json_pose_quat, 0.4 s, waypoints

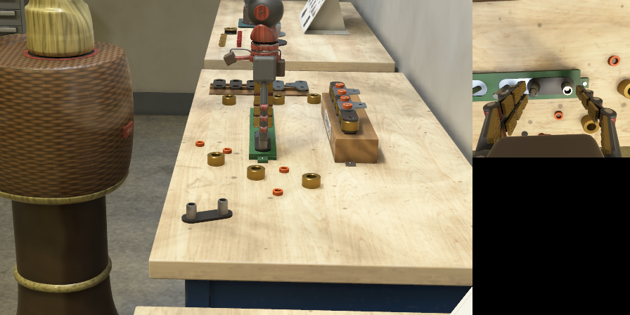R 544 -2 59, 1 0 -100, 22 -98 0, 91. Base. Camera 891 -1743 623, -22 92 -34, 97 23 1
{"arm": {"position": [0.544, -0.002, 0.059], "rotation": [0.001, -0.994, -0.109, -0.003], "gripper": 0.091}, "base": [0.000, 0.000, 0.000]}

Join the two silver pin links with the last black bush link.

{"arm": {"position": [0.540, -0.071, 0.105], "rotation": [0.000, -1.000, -0.018, -0.004], "gripper": 0.097}}
